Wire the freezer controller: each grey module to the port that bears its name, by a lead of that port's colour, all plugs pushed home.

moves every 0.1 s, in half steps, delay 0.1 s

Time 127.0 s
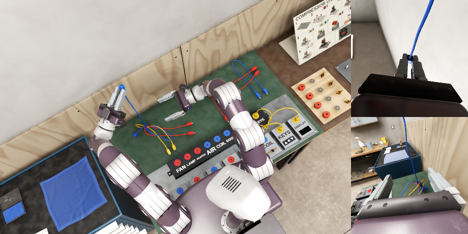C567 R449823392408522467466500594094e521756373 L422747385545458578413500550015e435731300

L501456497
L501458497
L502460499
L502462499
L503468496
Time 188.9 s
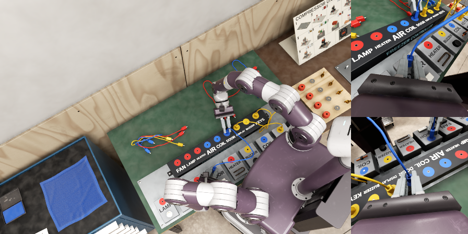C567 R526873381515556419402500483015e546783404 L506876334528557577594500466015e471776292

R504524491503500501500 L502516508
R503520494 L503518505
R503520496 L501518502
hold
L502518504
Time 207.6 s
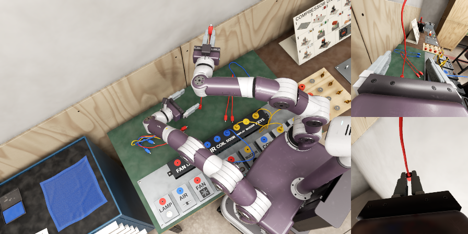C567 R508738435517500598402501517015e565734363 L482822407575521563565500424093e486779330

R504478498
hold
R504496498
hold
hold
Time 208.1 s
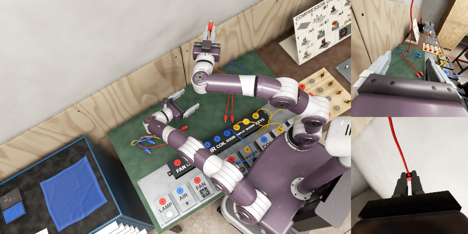C567 R508734435517500598402501517015e565733362 L482822407575521563565500424093e486779330

R502498499
hold
hold
L503498501
hold
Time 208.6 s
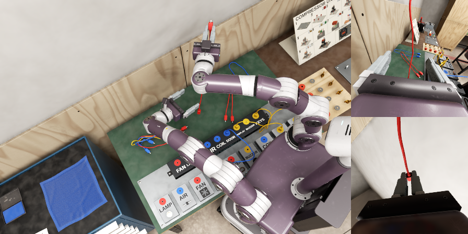C567 R508734435517500598402501517015e565733363 L482822407575521563565500424093e486779330

hold
hold
hold
hold
hold
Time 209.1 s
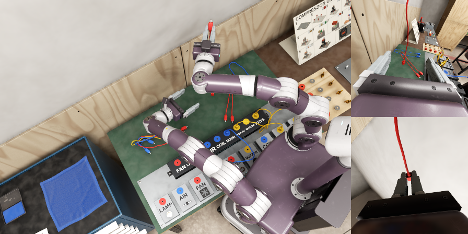C567 R508734435517500598402501517015e565733362 L482822408575521563565500424093e486780330

hold
hold
hold
hold
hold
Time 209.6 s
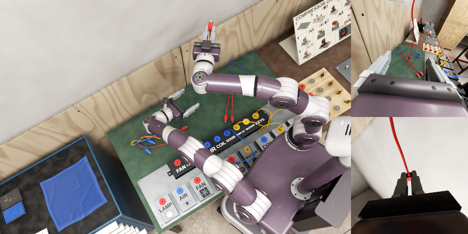C567 R508734435517500598402501517015e565733362 L482822408575521563565500424093e486780330

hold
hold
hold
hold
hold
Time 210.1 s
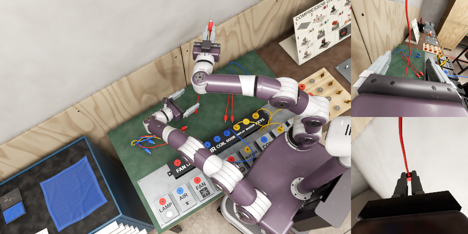C567 R508734435517500598402501517015e565733362 L482822408575521563565500424093e486780330

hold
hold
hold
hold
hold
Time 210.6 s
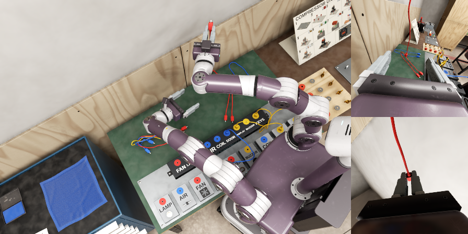C567 R508734435517500598402501517015e565733362 L482822408575521563565500424093e486780330

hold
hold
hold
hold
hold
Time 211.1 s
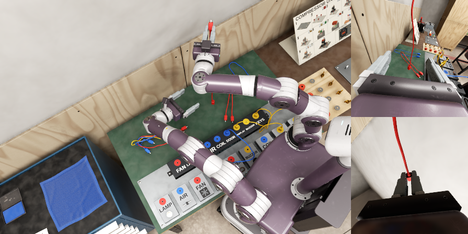C567 R508734435517500598402501517015e565733362 L482822408575521563565500424093e486780330

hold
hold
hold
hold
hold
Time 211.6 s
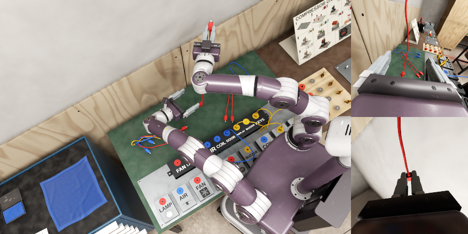C567 R508734435517500598402501517015e565733362 L482822408575521563565500424093e486780330

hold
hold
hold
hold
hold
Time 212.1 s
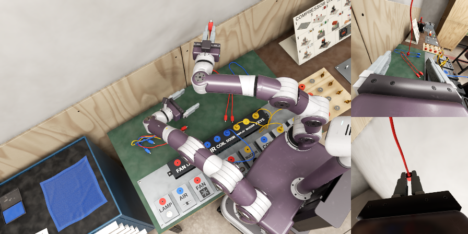C567 R508734435517500598402501517015e565733362 L482822408575521563565500424093e486780330

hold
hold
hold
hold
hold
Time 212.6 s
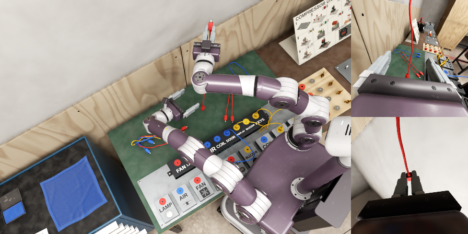C567 R508734435517500598402501517015e565733362 L482822408575521563565500424093e486780330

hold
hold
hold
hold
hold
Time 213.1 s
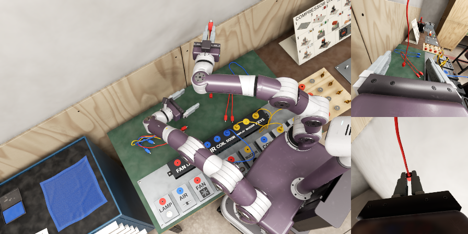C567 R508734435517500598402501517015e565733362 L482822408575521563565500424093e486780330

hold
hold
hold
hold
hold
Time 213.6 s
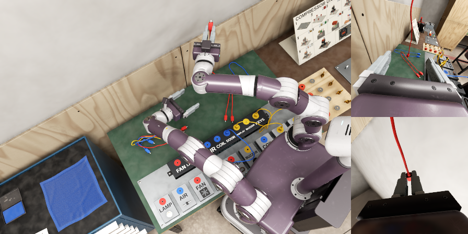C567 R508734435517500598402501517015e565733362 L482822408575521563565500424093e486780330

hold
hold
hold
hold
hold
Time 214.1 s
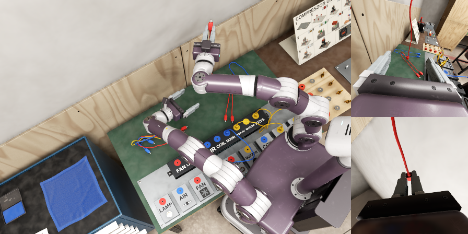C567 R508734435517500598402501517015e565733362 L482822408575521563565500424093e486780330

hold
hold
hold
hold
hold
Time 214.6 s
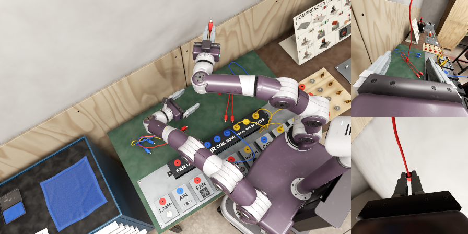C567 R508734435517500598402501517015e565733362 L482822408575521563565500424093e486780330

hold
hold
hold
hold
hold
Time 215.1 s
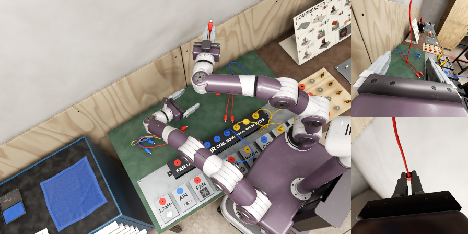C567 R508734435517500598402501517015e565733362 L482822408575521563565500424093e486780330

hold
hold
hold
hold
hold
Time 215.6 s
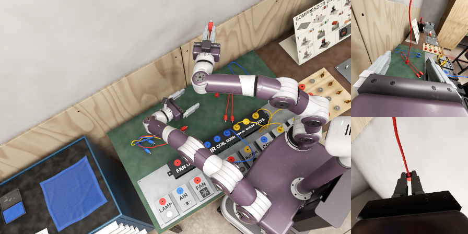C567 R508734435517500598402501517015e565733362 L482822408575521563565500424093e486780330

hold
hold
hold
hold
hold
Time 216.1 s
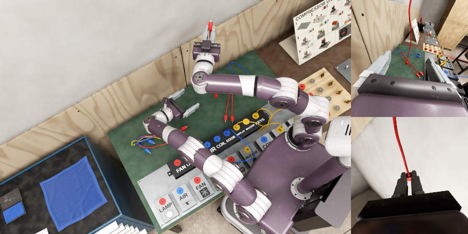C567 R508734435517500598402501517015e565733362 L482822408575521563565500424093e486780330

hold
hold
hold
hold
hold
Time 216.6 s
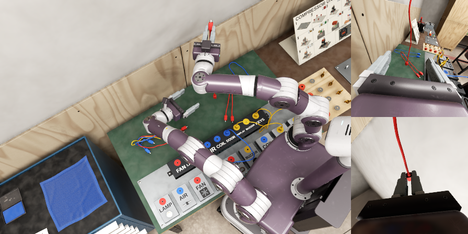C567 R508734435517500598402501517015e565733362 L482822408575521563565500424093e486780330

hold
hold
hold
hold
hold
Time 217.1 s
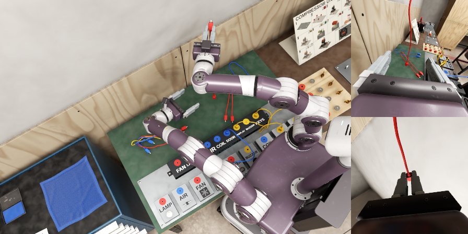C567 R508734435517500598402501517015e565733362 L482822408575521563565500424093e486780330

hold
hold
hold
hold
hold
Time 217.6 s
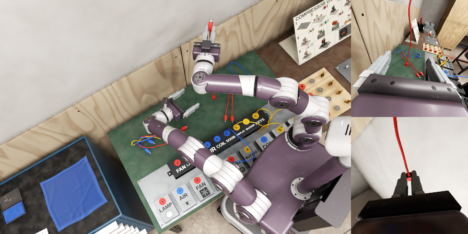C567 R508734435517500598402501517015e565733362 L482822408575521563565500424093e486780330

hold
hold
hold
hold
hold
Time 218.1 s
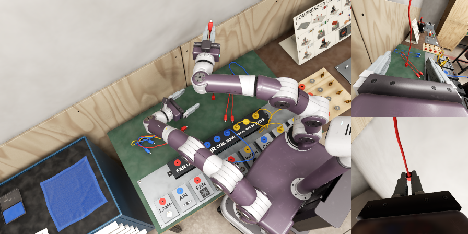C567 R508734435517500598402501517015e565733362 L482822408575521563565500424093e486780330

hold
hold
L514514506
L526534515499500503500
L538556525497500504500
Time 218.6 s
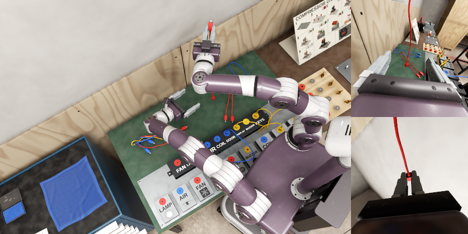C567 R508734435517500598402501517015e565733362 L484824409575522563565500424093e486780330

L547570532497500504500
L552578533496500505500
L553576535496500505500
L555572539
L557566542497498504500
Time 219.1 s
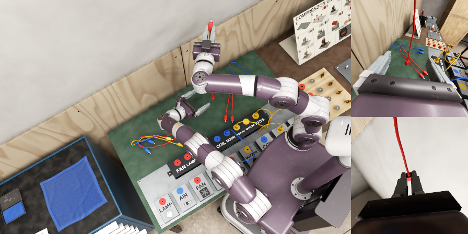C567 R508734435517500598402501517015e565733363 L496843418574526562564500423093e491790337

L561554546
L562544548499498503460
L550530539500498500460
L532516526500500500464
L516506512
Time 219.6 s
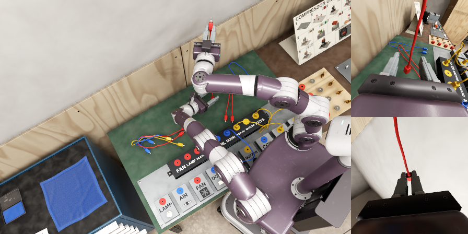C567 R508734435517500598402501517015e565733362 L510855429574527562564499423053e499801345

hold
hold
hold
hold
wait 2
L501506497492486507490
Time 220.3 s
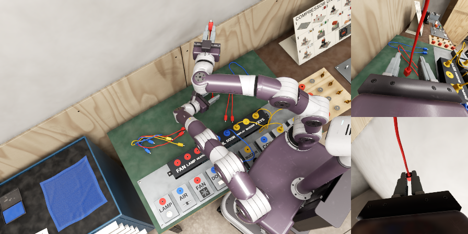C567 R508734435517500598402501517015e565733362 L511856430574528562564500423046e500802346

L498516496481470515500
L494524494472458524500
L493530490465450528500
L494526489469458523500
L495516491479472516500
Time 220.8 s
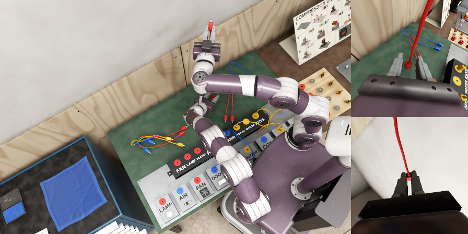C567 R508734435518500598402501518015e565733363 L510862429545552573585498448036e506786343

L497508495489486508500
hold
hold
hold
hold
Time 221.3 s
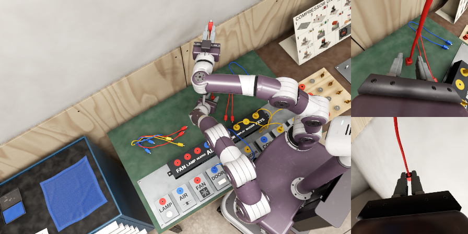C567 R508734435517500598402501517015e565733363 L509863429536559573590499456036e511781342

L500502500502500499500
L498508501
L500506500502500499500
hold
hold
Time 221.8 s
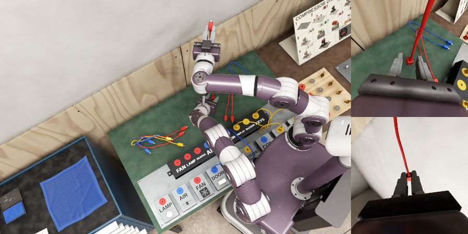C567 R508734435517500598402501517015e565733363 L509865429536558573590499456036e510782343

L501498497
hold
hold
hold
L502498499500500500464
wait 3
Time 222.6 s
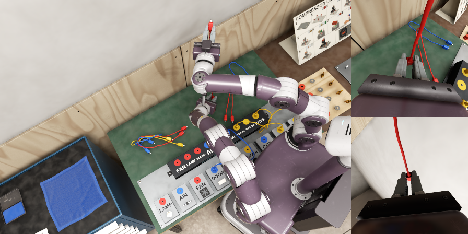C567 R508734435517500598402501517015e565733363 L509865429536558573590499456019e510782343

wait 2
R503500496501498502500 L498482496
R501508493500494504500 L494464494503500501500
R497534481498484513500 L479450482505502502500
R495564469496470522500 L460442467507504501500
R492592456492458532500 L441438454510506501500
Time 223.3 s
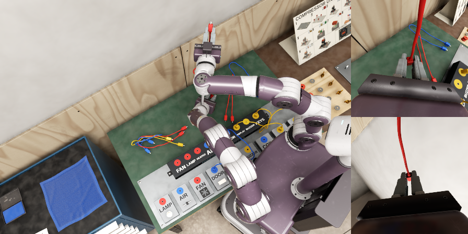C567 R507737434512501599401496512015e568733361 L507859427536557574590501456019e510778340

R490608448488450536500 L433438447511508503500
R490614444486444537500 L429442440511508503500
R494614442481442537500 L432444437511506503500
R497612440476440536500 L440450430511506503500
R499610439471440531500 L446454425508508502500
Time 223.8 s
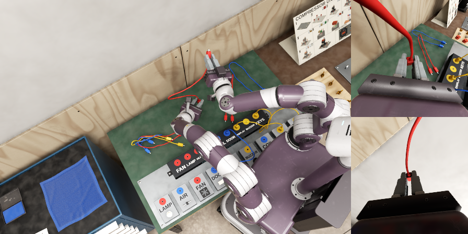C567 R505764421465506594412465470015e586731357 L490843413539550577587507452019e501768329

R503606437467442527500 L455460420507510501500
R505602434462442523500 L462466416505510502500
R510594431459444517500 L471470413503512501500
R515588431455444513500 L478476409500516500500
R519580430450448509500 L485482408500518500500
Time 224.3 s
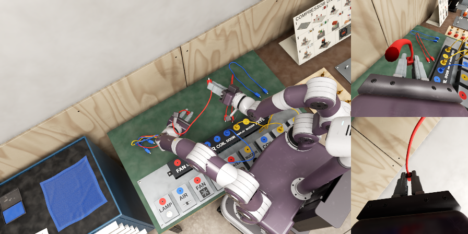C567 R506792404421517559446433448015e591727358 L478834392543547577583512446019e495762316

R525574428447450503500 L489488408499518498500
R533570423443450499500 L493492406498518496500
R547568418435452494500 L497496406496520497500
R560568413430456488500 L500504411496520497500
R570568410426460481500 L503512417497518499500
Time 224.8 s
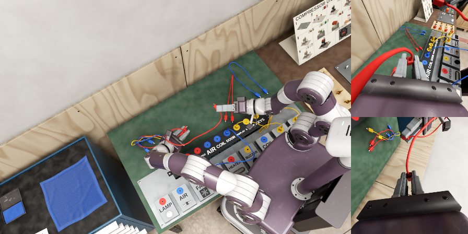C567 R514813384406533507467410471015e588729365 L475831368555547569574511434019e490759306

R575570412428466471500 L503524430497516499500
R580574416429474461500e475532572 L505534443496514502500
R574584426430486451500 L505552459496510505500
R563592441432500446500 L505564475496506505500
R544604460435516442500 L501576486490504503500
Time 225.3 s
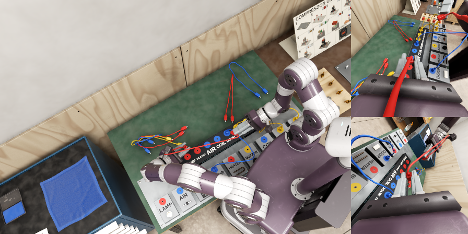C567 R535835359424547456439425525015e578741388 L476841351562550560565510425019e485765301

R525610480439530442500 L499582494487502500500
R512616493441538441500 L498584496485500497500
R507610501446540445500 L496578497486500496500
R506588503458532457500 L496560497490500494500
R505558504475522470500 L497538499
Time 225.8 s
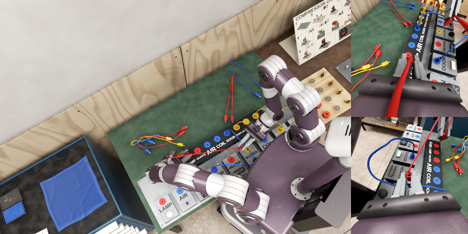C567 R539863355436555447431488571015e562767405 L475863350561559554565503424019e481776304

R505530502490510485500 L498516496499500494500
R504510503498504496500 L498502496
hold
Re510494493 L497494499501502493500
hold
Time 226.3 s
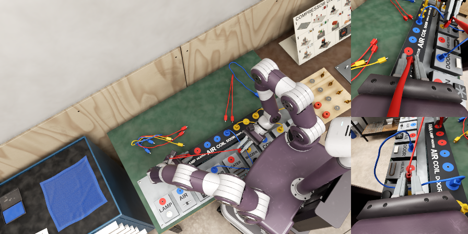C567 R539868355437557447436501577015e561771406 L476867350561559553565502424019e480778305

hold
hold
hold
hold
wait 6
R485480510507498508500e504472486 L496490502497496486500
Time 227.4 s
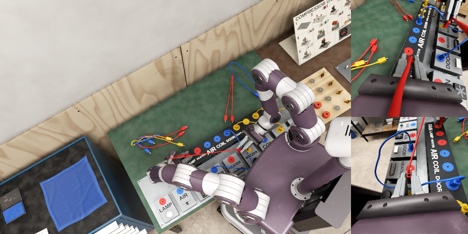C567 R539868355437557447436501577015e561770405 L476867351561559553565501424019e480779305

R467454518514496513500 L493488508493490474500
R446428527520496521500 L491488514490484465500
R430408531524496528500 L490488519486480462500
R421398534526496531500 L491488521484478461500
R420396532527496533500 L494488523484478461500
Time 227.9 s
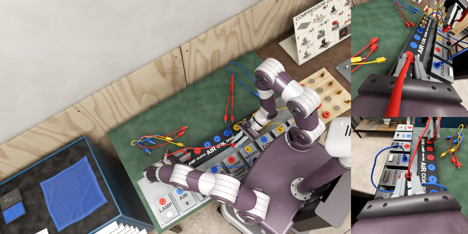C567 R527852360431555454435480573015e563749391 L473864354568547556571477433019e476785306

R421394531529496532500 L494486526485478465500
R422392533530496534500 L494486526486478466500
R423392530531494536500 L491486525487478468500
R424392527531494536500 L492486527486478469500
R426392526533494537500 L493486529487480471500
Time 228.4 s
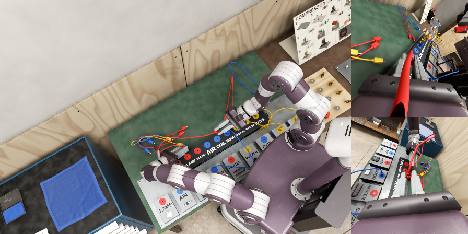C567 R507825368418545463443445560015e572733376 L471861361569533564570446453019e473791308

R427388526534494538500 L491484530487482475500
R430390522535496540500 L490482533489484479500
R431390519537494544500 L491482534489484483500
R431388519541494546500 L489482535489486488500
R434388517544494547500 L489480535490488494500
